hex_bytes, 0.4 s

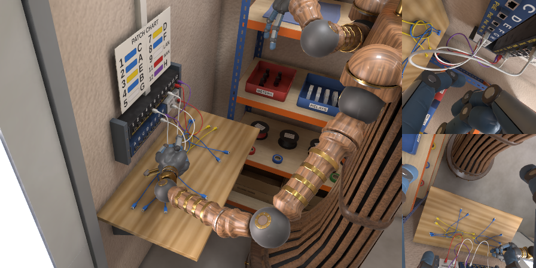R 384 662 1341, 13 97 -21, -71 -5 -70, 195, tips 0 -110 179, 109 0 179, 0 109 179, -109 0 179. L -47 1031 1105, 8 12 99, -95 -28 11, 0, tips 0 -21 148, 20 0 179, 0 24 105, -20 0 179. Base. Camera 1254, 3 66 75, 100 -5 0

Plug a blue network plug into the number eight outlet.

80080080080080080000080080080080080080080080080080080080077E68677CA7A887AADFFF8008047E6800800800800800800800800800800800800
